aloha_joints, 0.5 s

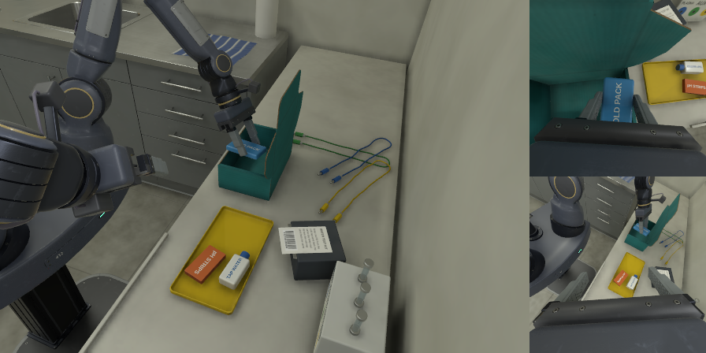R joints -19 15 -13 93 30 83 54, 400 -72 365, -18 71 -68, 83 48 28, 110. L joints 30 12 -4 121 33 19 103, 423 366 141, 51 -15 -85, -17 -98 7, 56. Torso joints 587. Base. Camera 714 -367 720, -23 72 -66, 93 36 6
[0.531, 0.213, -0.071, 2.106, 0.570, 0.338, 1.799, 0.51, -0.332, 0.259, -0.233, 1.617, 0.529, 1.446, 0.949, 1.00, 0.587, 0.000, 0.000, 0.000]

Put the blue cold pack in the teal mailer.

[0.518, 0.354, -0.199, 1.894, 0.442, 0.397, 1.864, 0.48, -0.333, 0.256, -0.233, 1.620, 0.528, 1.445, 0.949, 1.00, 0.587, 0.000, 0.000, 0.000]
